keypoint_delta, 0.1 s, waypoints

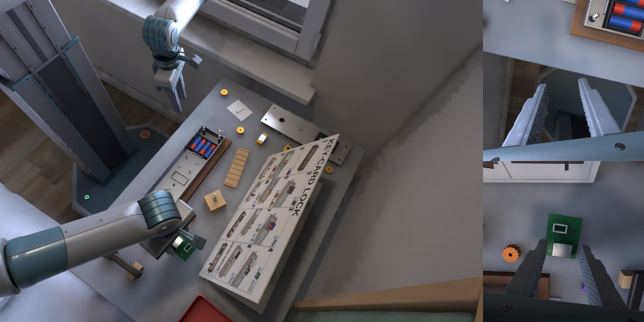R -131 809 165, 0 100 0, -61 0 -79, 46. L -160 762 596, 4 100 -1, -18 0 -98, 43. Base. Camera 852, 5 89 45, 100 -5 0

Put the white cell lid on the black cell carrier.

R499500499501500502503501501 L499500524542501525462499499 B500500500
